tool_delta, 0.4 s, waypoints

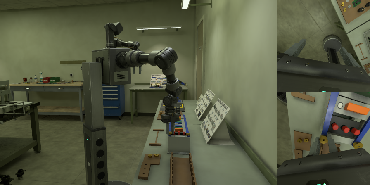R 196 465 1341, 0 100 0, 96 0 29, 24. L -20 127 2282, 0 100 0, 54 0 -84, 110. Base. Camera 605, 0 15 99, 100 2 0

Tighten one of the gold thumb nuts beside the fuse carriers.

R501501499500500608476 L501500500 B500500500
